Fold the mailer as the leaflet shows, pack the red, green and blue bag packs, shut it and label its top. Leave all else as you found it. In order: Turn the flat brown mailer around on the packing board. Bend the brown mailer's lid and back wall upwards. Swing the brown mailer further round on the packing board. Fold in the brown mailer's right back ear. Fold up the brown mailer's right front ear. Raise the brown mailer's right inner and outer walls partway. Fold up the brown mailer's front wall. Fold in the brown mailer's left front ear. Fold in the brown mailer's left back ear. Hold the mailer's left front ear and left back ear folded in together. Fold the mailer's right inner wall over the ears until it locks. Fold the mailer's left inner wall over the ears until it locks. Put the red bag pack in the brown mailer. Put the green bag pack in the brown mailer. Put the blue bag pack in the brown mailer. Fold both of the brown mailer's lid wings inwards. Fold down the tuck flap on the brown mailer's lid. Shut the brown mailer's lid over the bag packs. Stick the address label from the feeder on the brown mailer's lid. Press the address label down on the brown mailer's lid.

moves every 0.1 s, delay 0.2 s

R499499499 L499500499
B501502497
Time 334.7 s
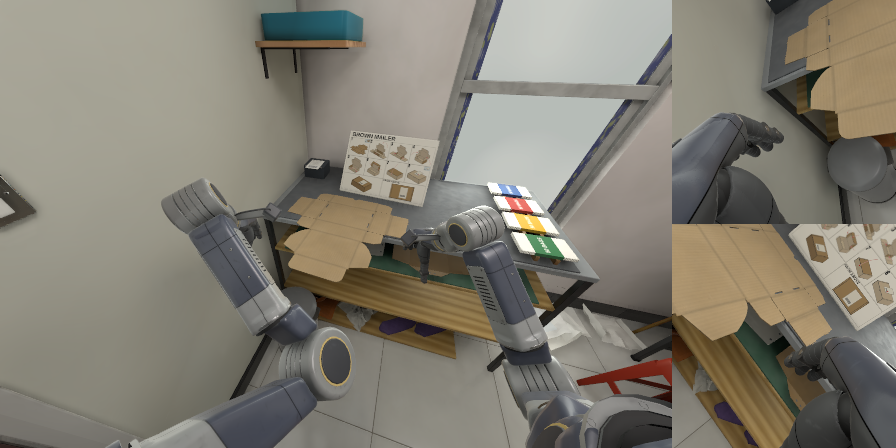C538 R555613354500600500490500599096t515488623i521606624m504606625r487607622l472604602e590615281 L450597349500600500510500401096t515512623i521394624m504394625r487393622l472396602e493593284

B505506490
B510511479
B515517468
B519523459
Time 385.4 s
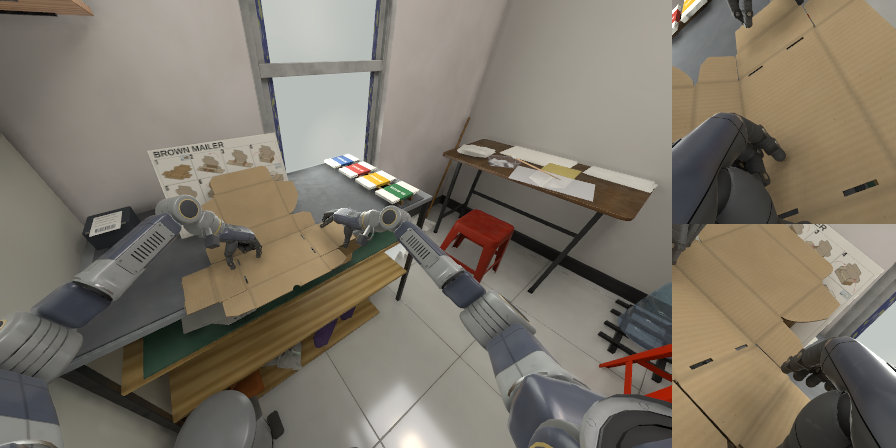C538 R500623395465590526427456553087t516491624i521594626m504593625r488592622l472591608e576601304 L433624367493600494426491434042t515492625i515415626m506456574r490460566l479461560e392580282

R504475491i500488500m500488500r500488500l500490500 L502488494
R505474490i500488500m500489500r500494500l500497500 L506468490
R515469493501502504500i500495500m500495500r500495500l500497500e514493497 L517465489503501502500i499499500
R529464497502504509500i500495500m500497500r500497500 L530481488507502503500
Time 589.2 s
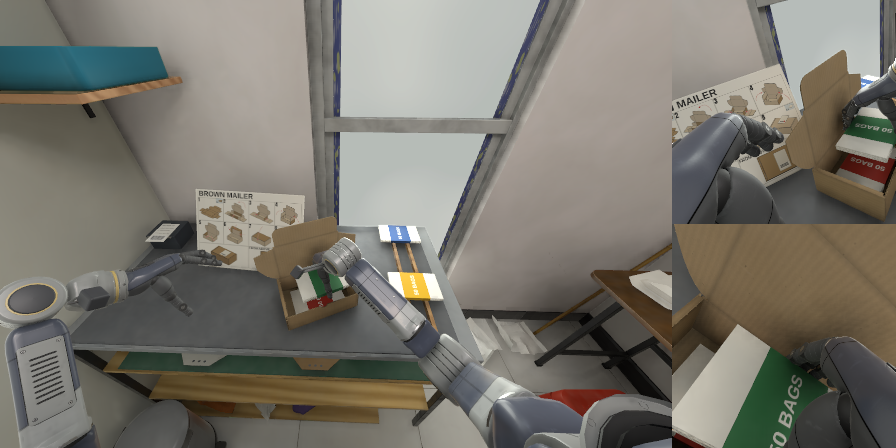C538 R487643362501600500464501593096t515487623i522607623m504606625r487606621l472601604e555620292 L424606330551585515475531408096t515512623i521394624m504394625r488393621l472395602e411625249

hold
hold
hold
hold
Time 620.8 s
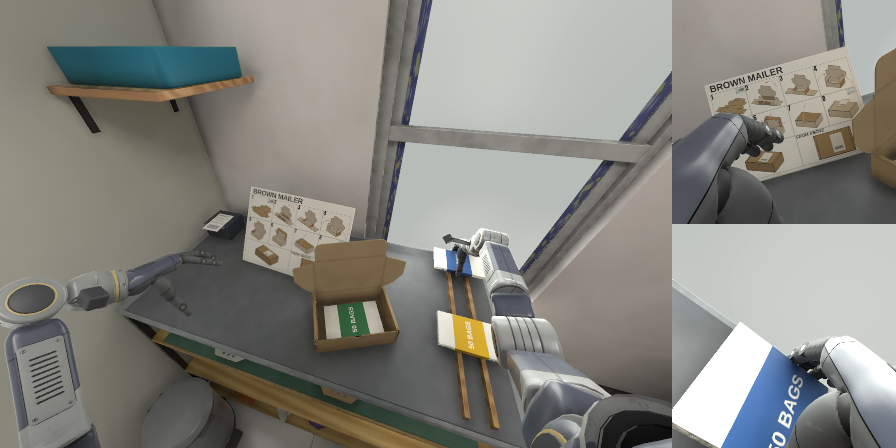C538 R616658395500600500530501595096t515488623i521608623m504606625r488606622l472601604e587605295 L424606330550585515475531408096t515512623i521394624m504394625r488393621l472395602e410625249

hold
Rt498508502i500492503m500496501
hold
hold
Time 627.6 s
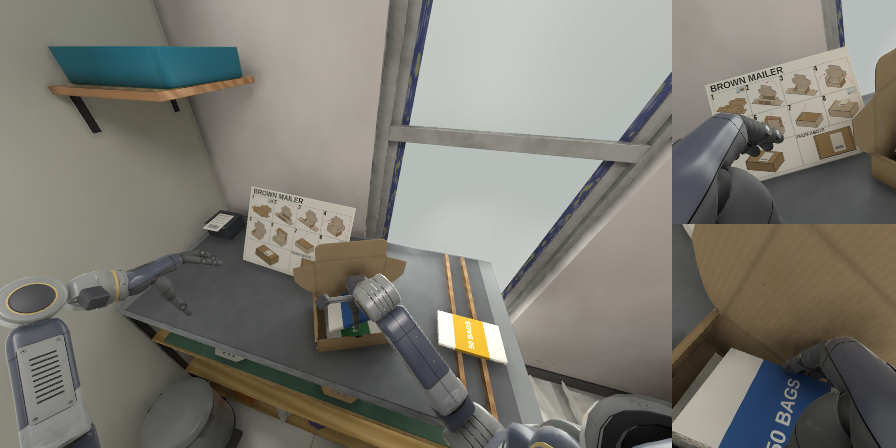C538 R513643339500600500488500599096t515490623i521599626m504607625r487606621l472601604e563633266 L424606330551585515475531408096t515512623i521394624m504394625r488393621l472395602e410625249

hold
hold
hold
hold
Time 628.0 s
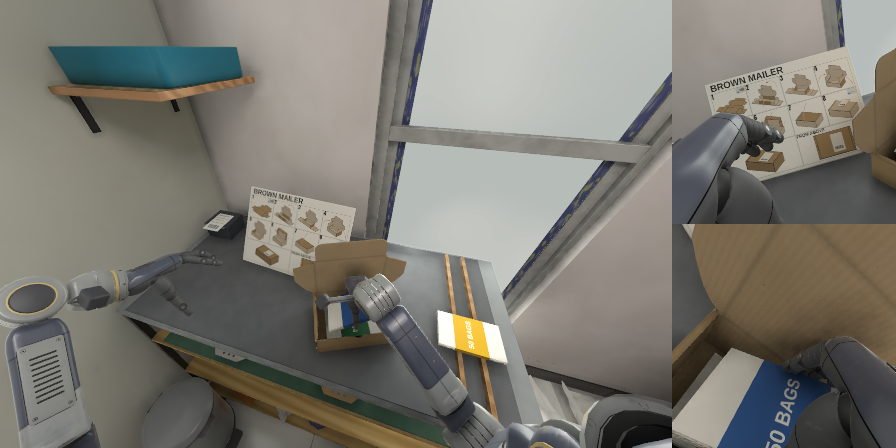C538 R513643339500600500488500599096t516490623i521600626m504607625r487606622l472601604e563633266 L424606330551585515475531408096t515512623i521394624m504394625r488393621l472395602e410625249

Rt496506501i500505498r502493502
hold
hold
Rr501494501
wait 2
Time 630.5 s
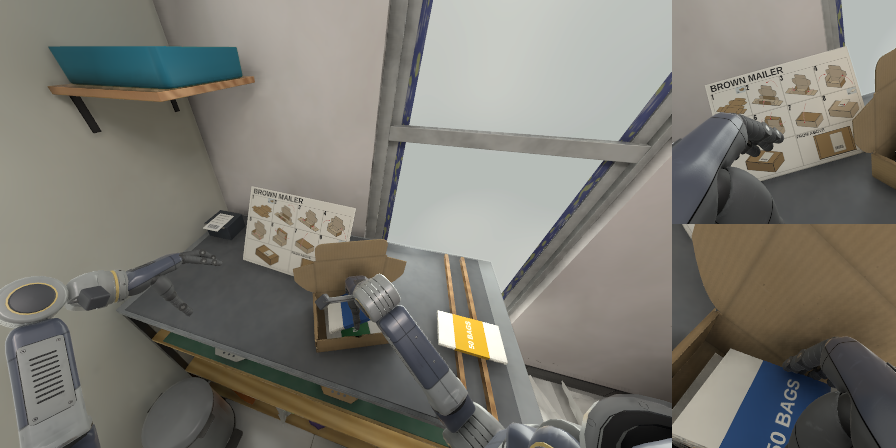C538 R513643339500600500488500599096t514489623i521601626m504606625r487605622l472601604e563633266 L424606330551585515475531408096t515512623i521394624m504394625r488393621l472395602e410625249

R501523499
R501525499
R500523499
R501518499t502513504i500493502m500494500r500501500l501496502
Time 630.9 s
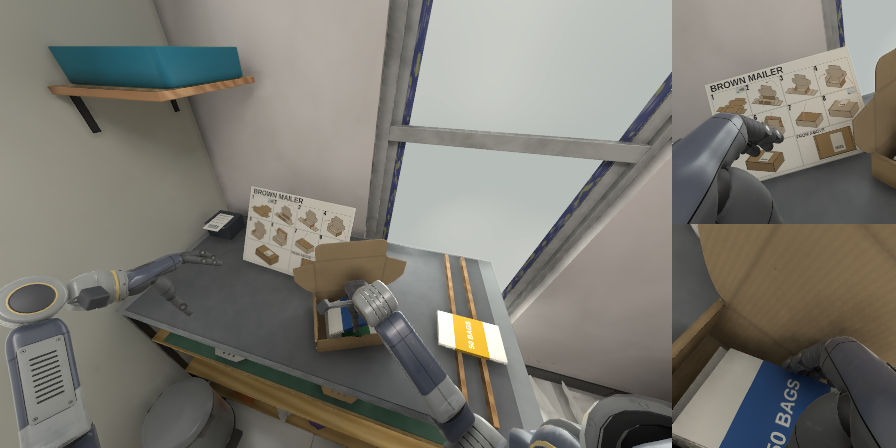C538 R513651340500600500488500599096t514489623i521601626m504605625r487605622l472601604e561635259 L424606330551585515475531408096t515512623i521394624m504394625r488393621l472395602e410625249

R501512499t503511503i500492501m500495499r500502499l501494503
R501507499
Rt502508502i500499500m500499500
Rt502504501i500503499m500501500
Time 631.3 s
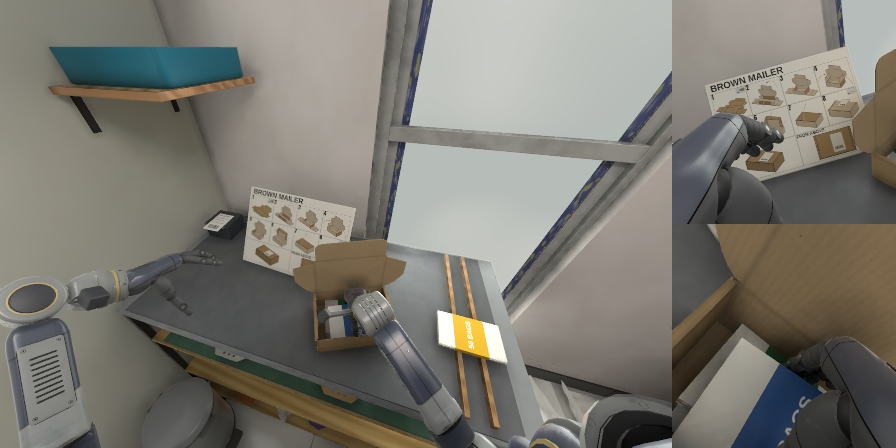C538 R513658340500600500488500599084t513496625i520593627m504596625r488602622l473597606e560635256 L424606331551585515475531408096t515512623i521394624m504394625r488393621l472395602e410625249

R501500500500500500500
Rm500501500
hold
Rt501506501i500499500m500499500l500499501
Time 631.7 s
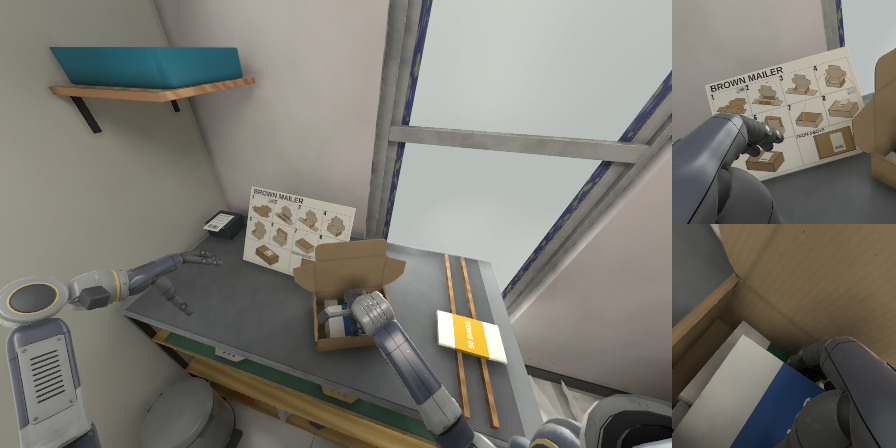C538 R513658340500600499488501599085t514496625i520595626m504597625r488602622l473595607e561635256 L424606331551585515475531408096t515512623i521394624m504394625r488393621l472395602e410625249

hold
hold
hold
hold
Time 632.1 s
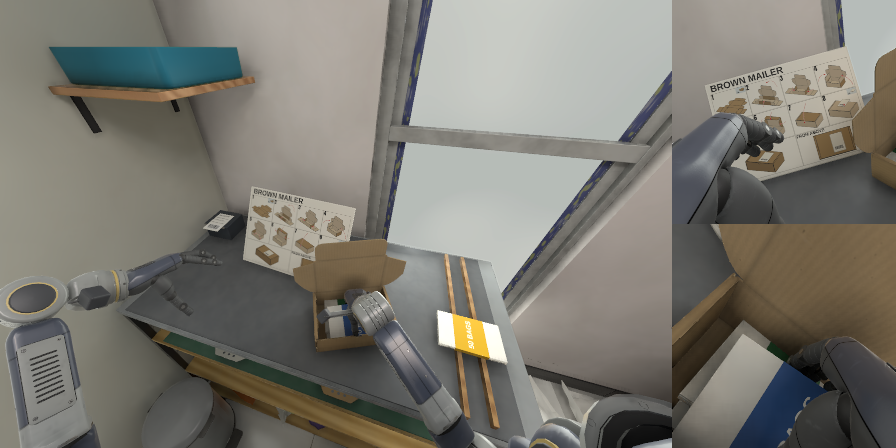C538 R513658340500600499488501599084t514496625i520595626m504596625r488602622l473594607e560635256 L424606331551585515475531408096t515512623i521394624m504394625r488393621l472395602e410625249

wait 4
Rt501503501i500503500m500502500r500501500l500502499
Rt501494498i501510497m500510498r500507498l499510495
Rt501485494i501517494m500517496r500512495l499516491
Rt501485493i500516493m500516495r500511495l500512493
Rt500488495l500507495
Rt500492496i500504498m500507497l500504497
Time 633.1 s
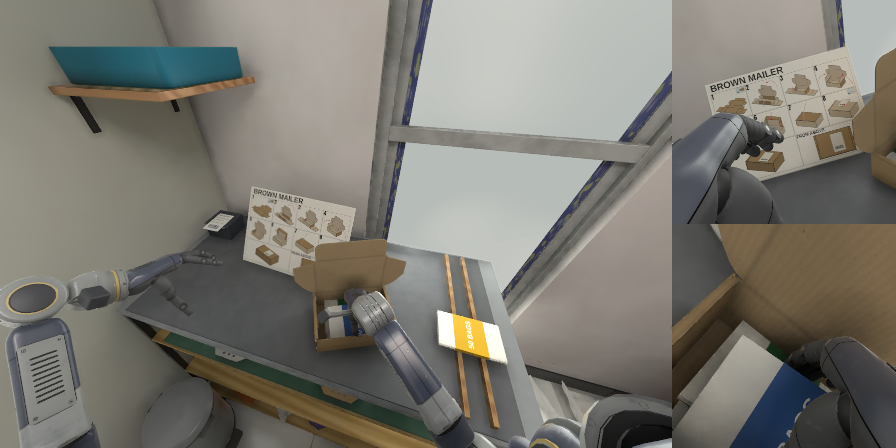C538 R513658340500600499488501599096t515487622i521608622m504608623r488611619l472607601e560635255 L424606330551585515475531408096t515512623i521394624m504394625r488393621l472395602e410625249

Rt501491497m500507498
Rt501491495m500508497
Rt501490495m500509497
Rt503489495m500510497
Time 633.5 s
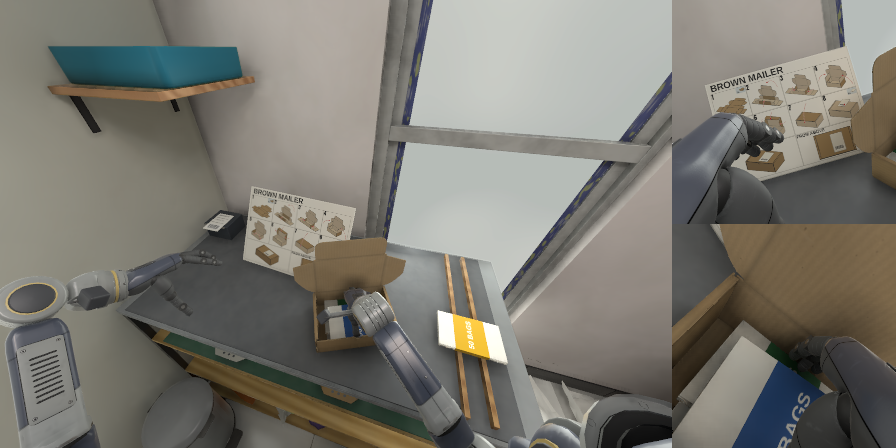C538 R513658340500600499488501599096t515484620i521615619m504610622r488615616l472612597e560635255 L424606330551585515475531408096t515512623i521394624m504394625r488393621l472395602e410625249

Rt501492497m500508498
Rt500496498i500499500m499504498
Rt500501500i500497501m499502499
Rt500504501i500495502m500501499
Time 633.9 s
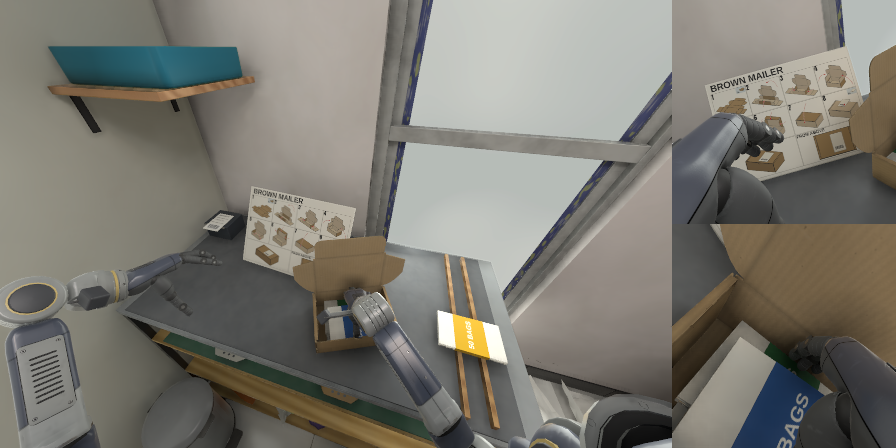C538 R513658340500600499488501599096t516483620i521614619m505611622r488615616l472612596e560635255 L424606330551585515475531408096t515512623i521394624m504394625r488393621l472395602e410625249

Rt500502501i500497502
Ri500499501
Rm500503499
Rt500499499i500501499
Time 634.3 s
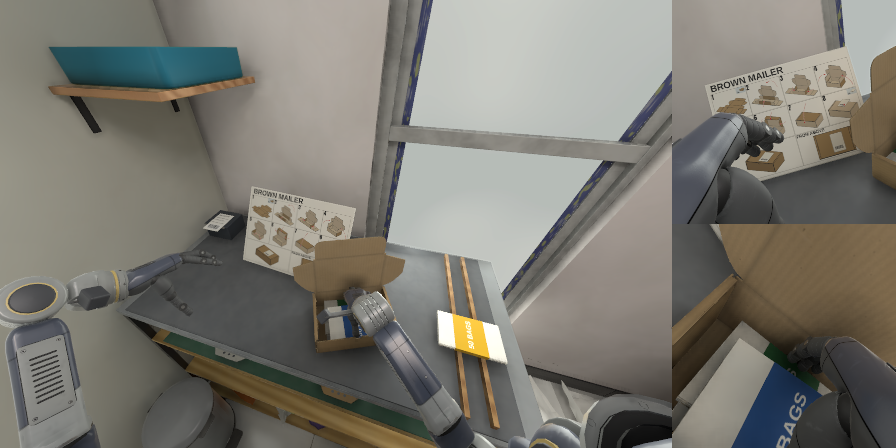C538 R513658340500600499488501599096t515485620i521610621m504610621r488615616l472612596e560635256 L424606330551585515475531408096t515512623i521394624m504394625r488393621l472395602e410625249

Rt500498499i500502499m500504499
Rt500497499
Rt500496499i500502499
hold
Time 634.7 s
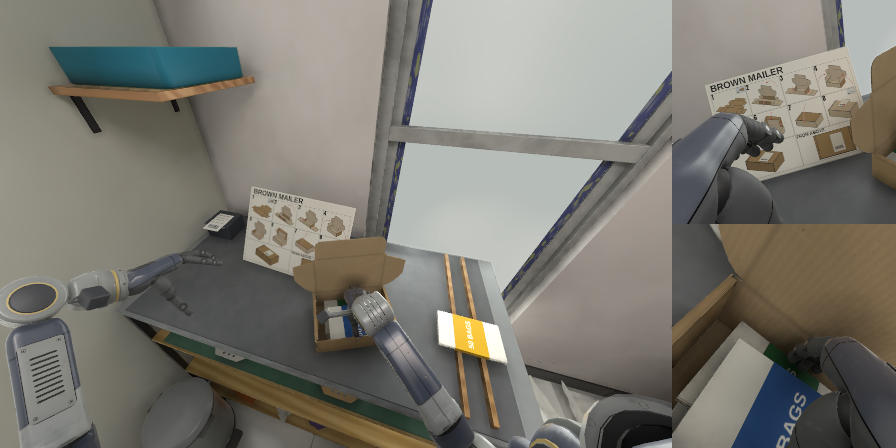C538 R513658340500600499488501599096t515485620i521612620m504610621r488615616l472612596e560635256 L424606331551585515475531408096t515512623i521394624m504394625r488393621l472395602e410625249

Rm500505499
Rt500496498i500501500
Rt500495498
hold
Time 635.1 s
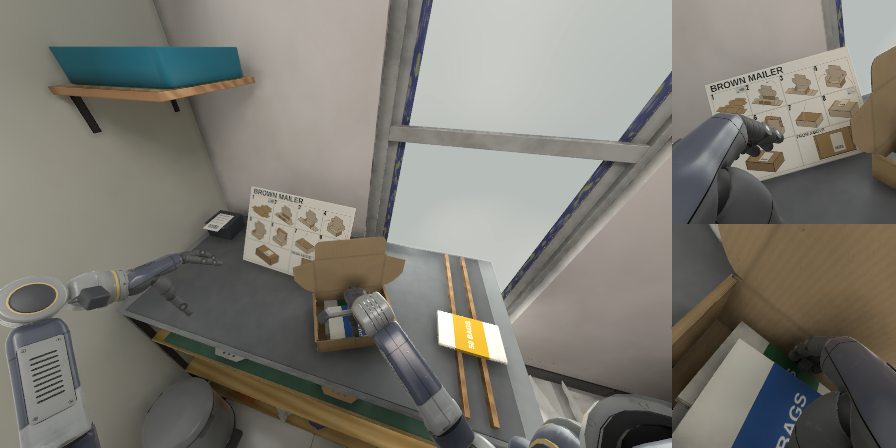C538 R513658340500600500488500599096t515484620i521613619m504610622r488615616l472612596e560635255 L424606331551585515475531408096t515512623i521394624m504394625r488393621l472395602e410625249

hold
hold
hold
hold
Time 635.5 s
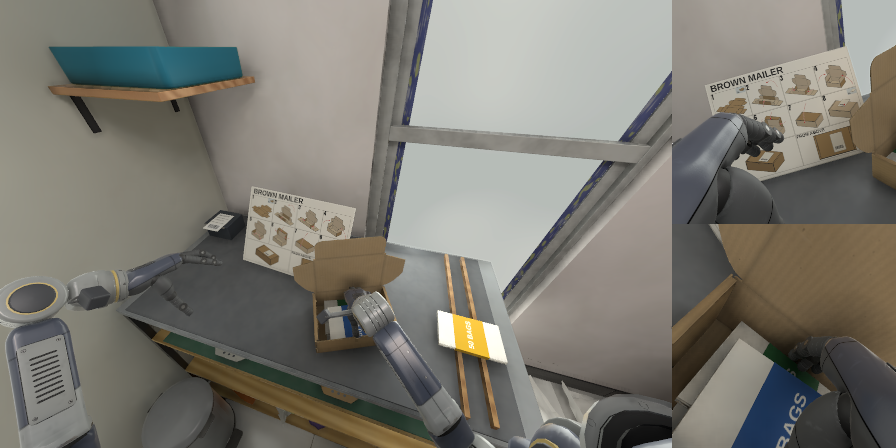C538 R513658340500600500488500599096t515484620i521614619m504611622r488615616l472612596e560635255 L424606330551585515475531408096t515512623i521394624m504394625r488393621l472395602e410625249

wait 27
Ri500498501m500502500r500498502l500498501
Rt500503501i500494502m500498501r500492505l500492506
Rt500514504i500489504m500495502
Rt500526505i499485505m500492502
Rt500527504i499487504m500492502r500498501
Rt501527503i500485505m500489503r500495500l500497502
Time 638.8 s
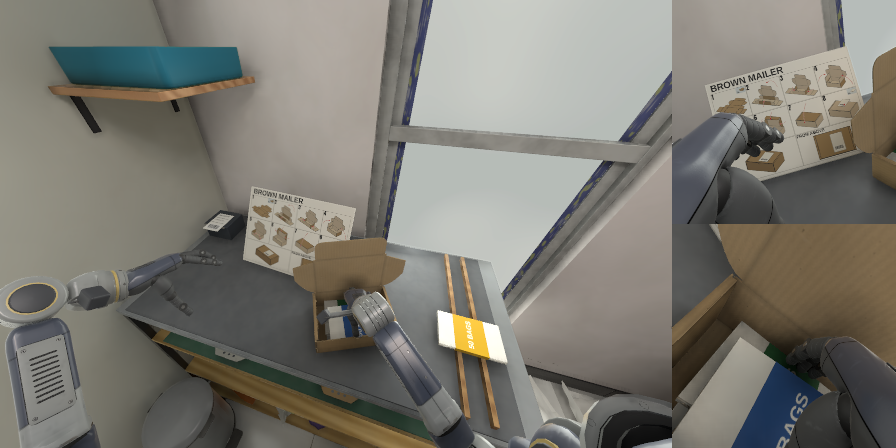C538 R513658340500600499488501599096t515494623i521603623m504606624r488608621l472605602e560635256 L424606330551585515475531408096t515512623i521394624m504394625r488393621l472395602e410625249

Rt501519504m500491502r500491500l500494503
Rt501511502m500486500r500490500l500493503
Rt500509500i500491499m500492499r499487500l501489505
Rt500503499i500496498m500497499
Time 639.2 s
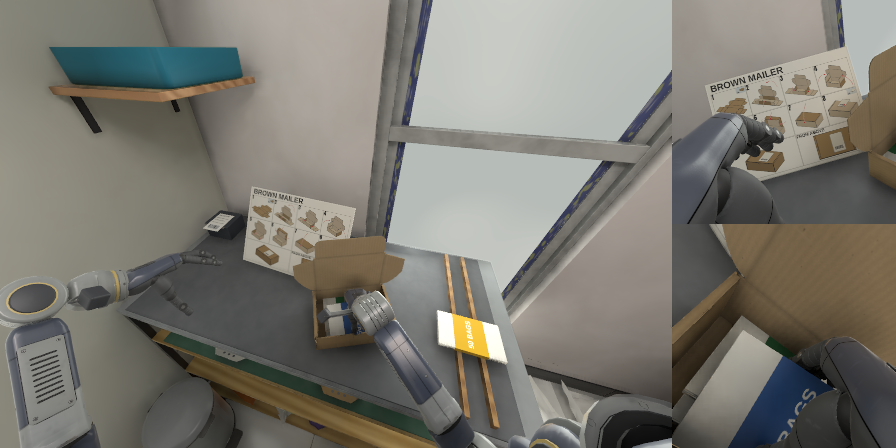C538 R513657340500600499488501599071t515507627i521593628m504593626r488599621l472598605e561635256 L424606331551585515475531408096t515512623i521394624m504394625r488393621l472395602e410625249

R501499499500500500500t500498499i500501498m500503500r500494500
Rt500498499i500503499l500501500
Rt500501499i500499500m500499500r500496500l500499500
Rr500497500
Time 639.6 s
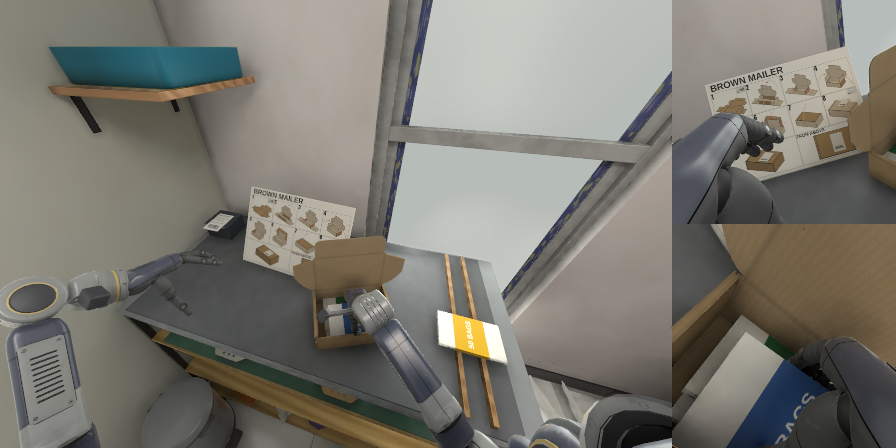C538 R513657340501600498488502599070t515506626i521591626m504591625r488589621l473592608e561635257 L424606331551585515475531408096t515512623i521394624m504394625r488393621l472395602e410625249

Rt500504500i500496500m500497500r500497500l500499501
Ri500497500m500497500r500497500
Rt500504500i500497500m500496500r500496500
R500501500i500497500l500499500
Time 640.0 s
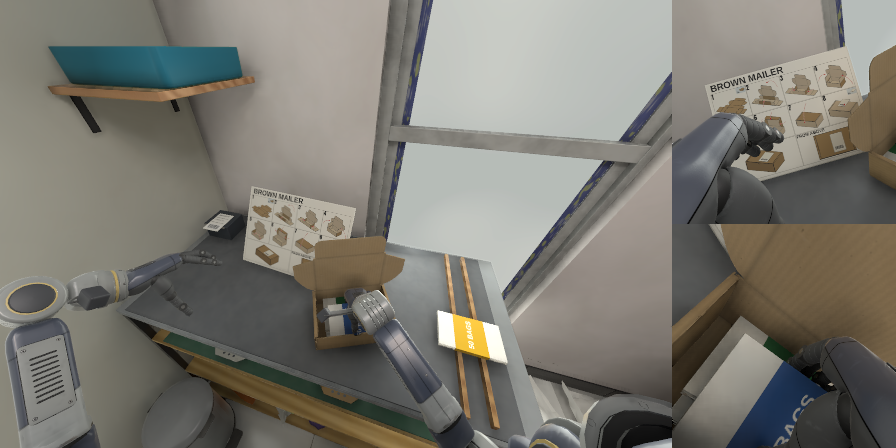C538 R513657339500600499488501599065t515508625i521587626m504588625r488586621l473590609e561635256 L424606330551585515475531408096t515512623i521394624m504394625r488393621l472395602e410625249

R500502500t500503500m500497500r500497500
R502500499501500500500t500504500i500497500m500497500r500497500l500498501
R503498499
R504495499t500505500i500498500m500498500r500498500
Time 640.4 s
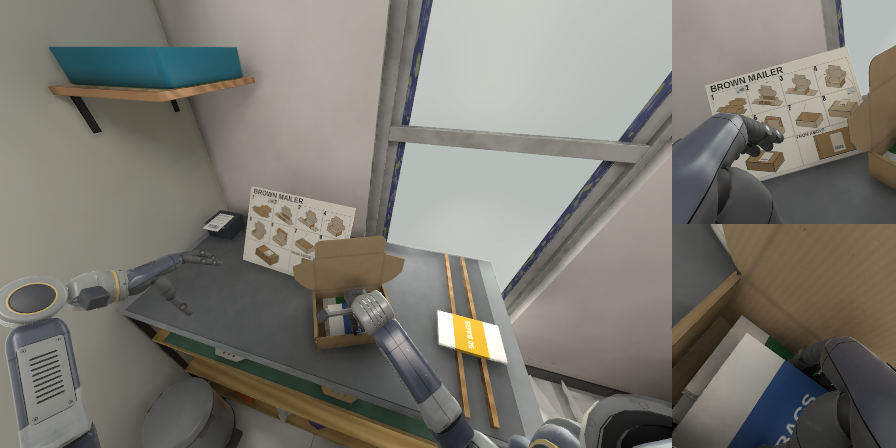C538 R513657340500600499488501599060t515509625i521584626m504584625r488581621l473590609e560635256 L424606330551585515475531408096t515512623i521394624m504394625r488393621l472395602e410625249

R504492498501500501500t500505500i500497500m500498500r500498500l499500500
R504491498t500505499i500497499m500497500r500497500l500501500
R504491497t500506499i500495500m500496500r500496500
R504493498t500507499i500494500m500495500r500495500
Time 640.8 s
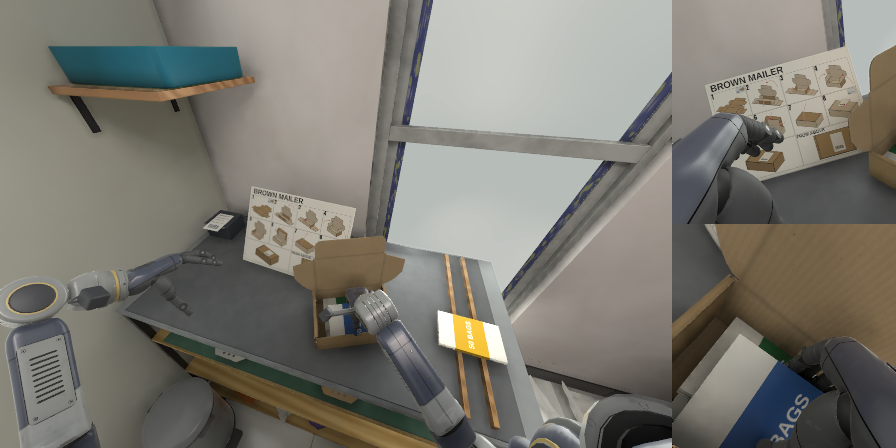C538 R514655339500600500488500599052t515514625i521581626m505581625r488579622l473589609e560635255 L424606330551585515475531408096t515512623i521394624m504394625r488393621l472395602e410625249

R503496499t500508499i500493500m500494500r500495500
Rt501509499i500492499m500494499r500495500l500499500
Rt501509498i500492498m500494499r500495500
Rt500496501i500501500m499500500r500501500l500497501
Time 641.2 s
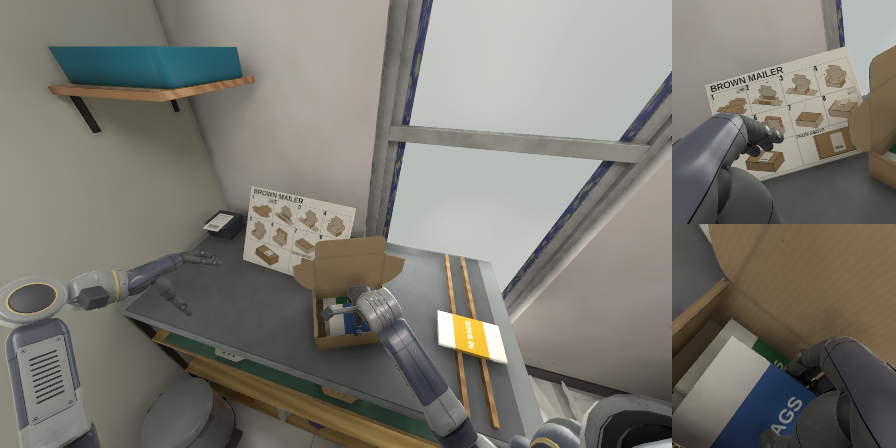C538 R515653339500600500488500599033t516525623i521573625m505573625r488572622l473589609e561635256 L424606330551585515475531408096t515512623i521394624m504394625r488393621l472395602e410625249

Rt499493501i500503501r500504500l499491501
Rt499492502
R501499499t500497501i500501501
R502498499t500499500
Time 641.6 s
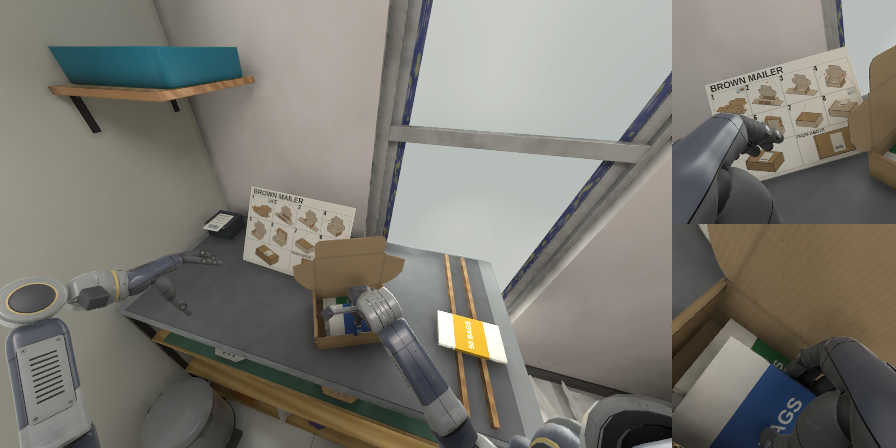C538 R515653339500600500488500599040t515520624i521575626m504574625r488574622l472581610e561635256 L424606330551585515475531408096t515512623i521394624m504394625r488393621l472395602e410625249

Ri500499500l500499499
hold
Rl500498499
Rl500496499
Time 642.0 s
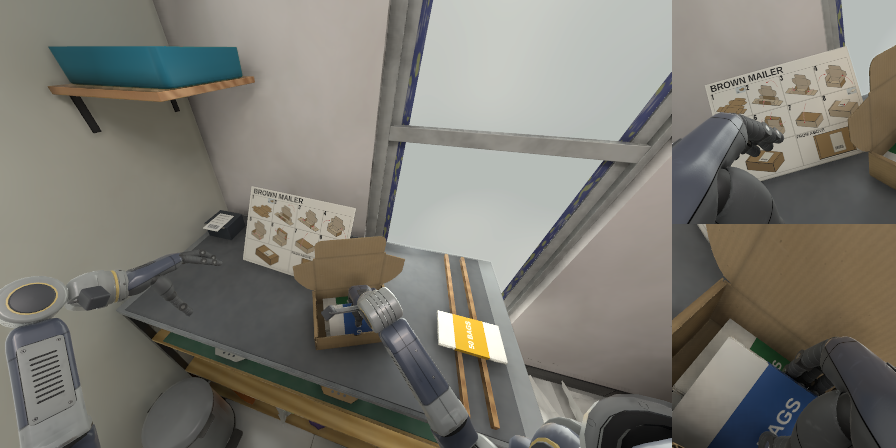C538 R516652339500600500488500599040t515519624i521574626m504574625r488575622l472579609e561635256 L424606330551585515475531408096t515512623i521394624m504394625r488393621l472395602e410625249

Rl500496499
Rl501497500
Rl501497500
R500501499
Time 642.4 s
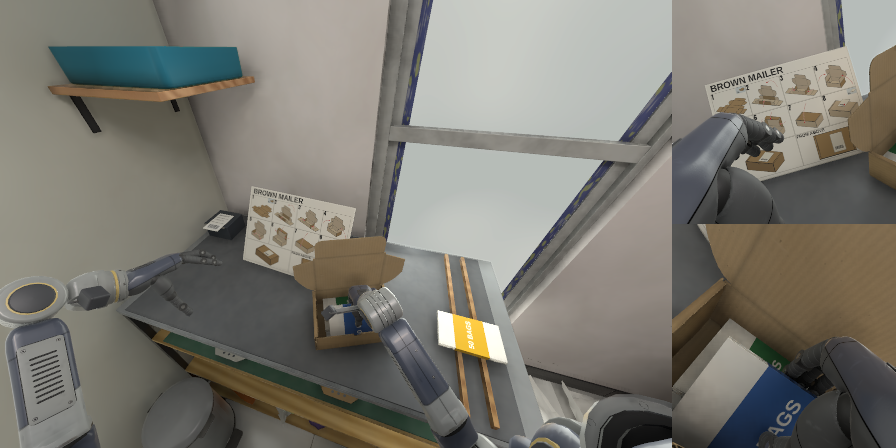C538 R516652339500600500488500599040t515519624i521574626m504574625r488575622l472576608e561635256 L424606330551585515475531408096t515512623i521394624m504394625r488393621l472395602e410625249

R500504498
R501507498
R501507499
R501506499t500501500
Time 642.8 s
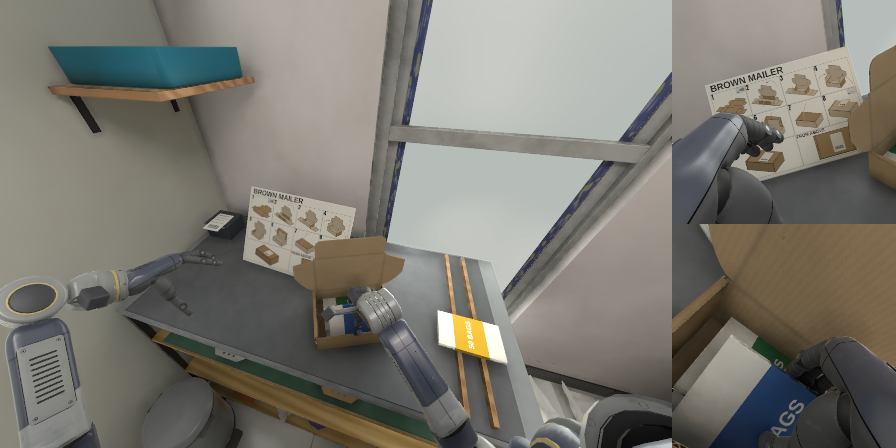C538 R516654339500600500488500599041t515519624i521574626m504574625r488575622l473574608e560636254 L424606330551585515475531408096t515512623i521394624m504394625r488393621l472395602e410625249

Rl500500501
R501503499
Rt500502500l500500501
Rl499500501
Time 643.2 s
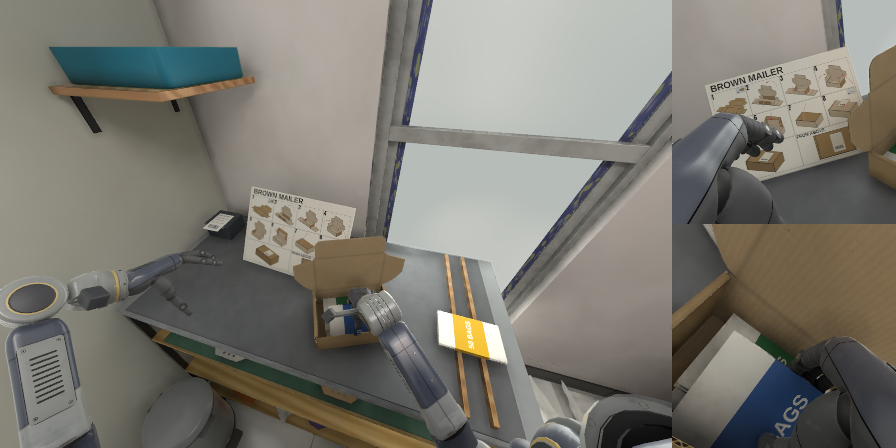C538 R516655339500600500488500599041t515518624i521574626m504574625r488575622l473576609e560636254 L424606331551585515475531408096t515512623i521394624m504394625r488393621l472395602e410625249

Rt500503500
hold
Rt500503500
Rl500498500
Rt500503500
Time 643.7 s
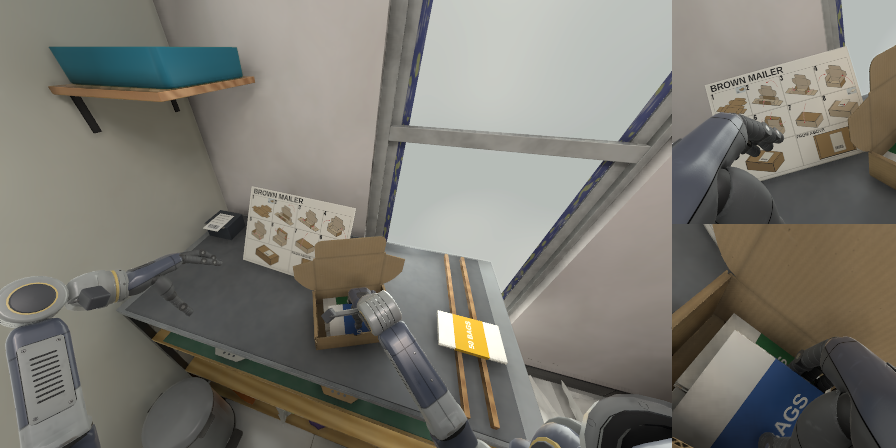C538 R516655339500600500488500599041t515518625i521574626m504574625r488575622l472577609e560636254 L424606331551585515475531408096t515512623i521394624m504394625r488393621l472395602e410625249

Rt500504500
Rl500497500
hold
hold
Rl500497500
Rt500504500
hold
Rt500505500l500497500
hold
hold
hold
Rt501505499l500497500
hold
hold
Rl500497500
hold
Rt500506500
hold
hold
hold
hold
Rt501506499
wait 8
Rt501507499
hold
hold
Rl500497501
hold
Rt500507500
Rl500496500
hold
Rl500496500
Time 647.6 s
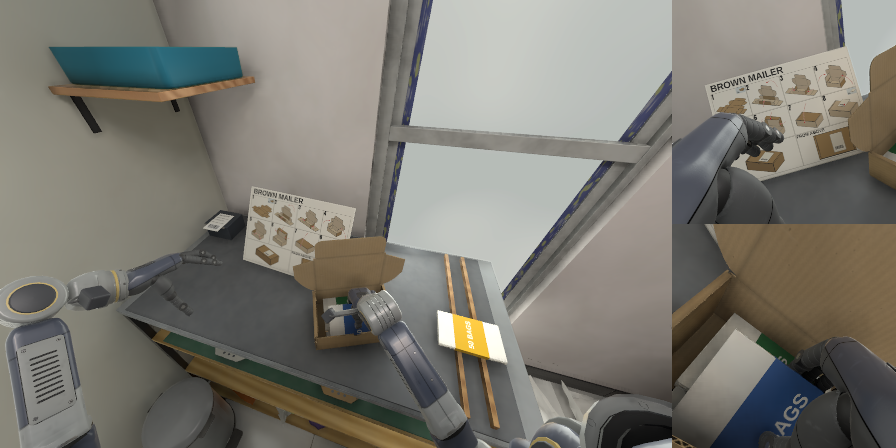C538 R516655339500600500488500599040t515519625i521574626m504574625r488575622l472578610e560636254 L424606331551585515475531408096t515512623i521394624m504394625r488393621l472395602e410625249

Rl500496500
hold
hold
Rt501507499
hold
hold
hold
hold
hold
Rt501507499
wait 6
Rt500508498
hold
Rl501496500
hold
Rt501508499
hold
Rt500508500
Rt500508500
Rl500497500
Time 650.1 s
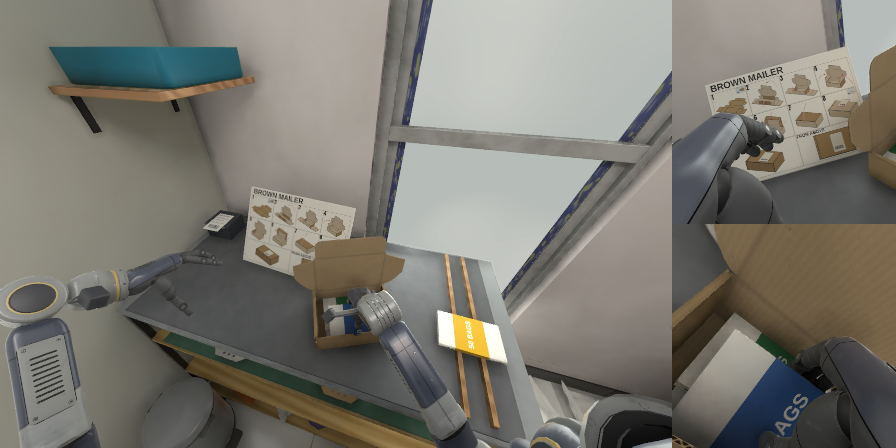C538 R516655339500600499488500599040t515519624i521574626m504574625r488575622l473577609e560636254 L424606331551585515475531408096t515512623i521394624m504394625r488393621l472395602e410625249

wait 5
Rl499496500
hold
hold
Rl500497501
hold
hold
hold
R501500502501501500500t501502499i500505499m500506500r500505500l501501500
R500498505t501494500i500512500m500512501r500512500l502509500
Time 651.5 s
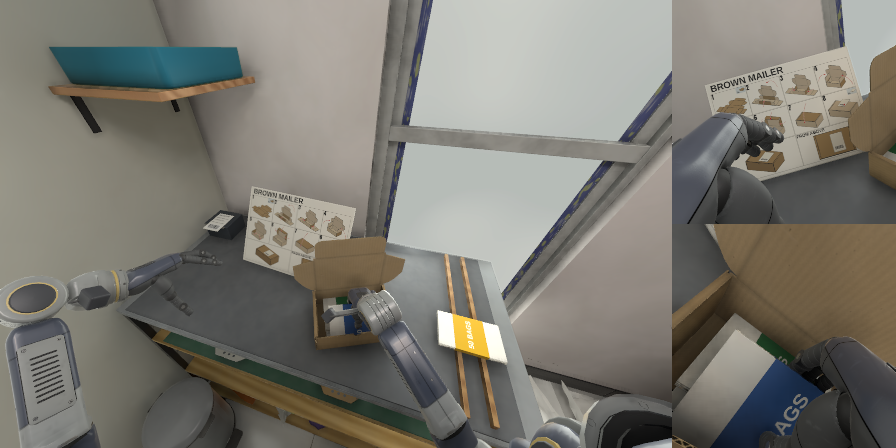C538 R516655339500600499488501599040t515519625i521574626m504574625r488575622l472577610e560636254 L424606331551585515475531408096t515512623i521394624m504394625r488393621l472395602e410625249

R500498507502501500500t501492500i500511500m500511500l503509500
R500498507503501500500t501491500l504507499
R500498505t500493500l500503499
R500498505503500501500t499496500l498502500
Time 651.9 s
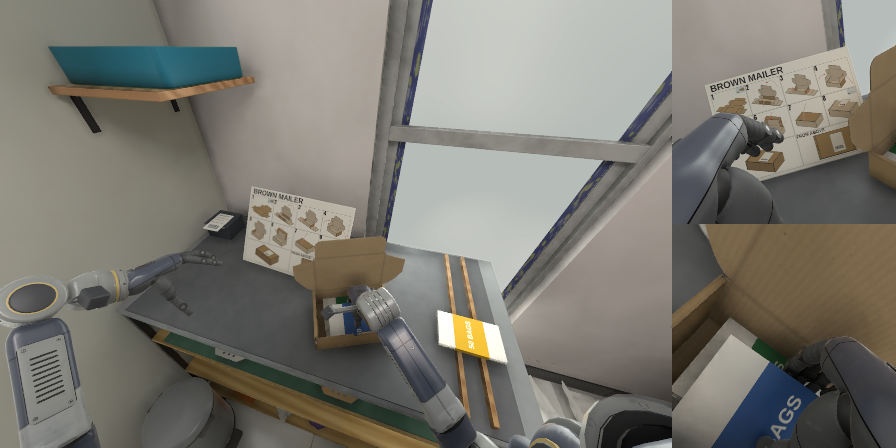C538 R515655341500600501489499599059t516512624i521586626m504586625r488586622l475587609e561635256 L424606330551585515475531408096t515512623i521394624m504394625r488393621l472395602e410625249

R501499506503500501500l497501500
R501501506502500500500
R501501506502500500500l499500500
R501501506503500500500
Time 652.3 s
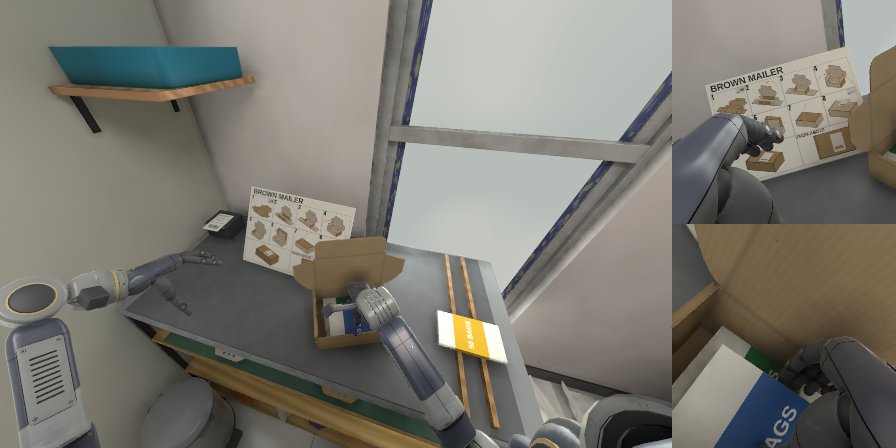C538 R515655345499600505489495599065t515506624i521586626m504586625r488587622l473588609e561635257 L424606330551585515475531408096t515512623i521394624m504394625r488393621l472395602e410625249

hold
Rt500503500
Rt500504500
hold
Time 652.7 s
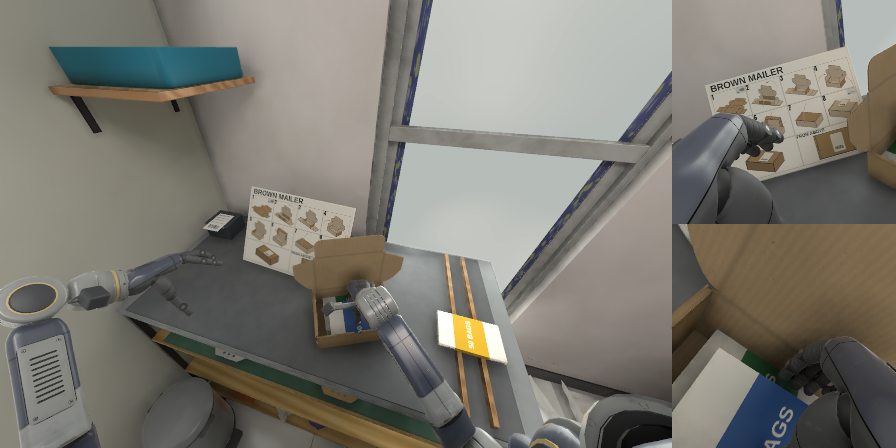C538 R515654346499600507489493599066t515505624i521586626m504586625r488587622l473589609e561635258 L424606331551585515475531408096t515512623i521394624m504394625r488393621l472395602e410625249

hold
Rt500505500
hold
hold
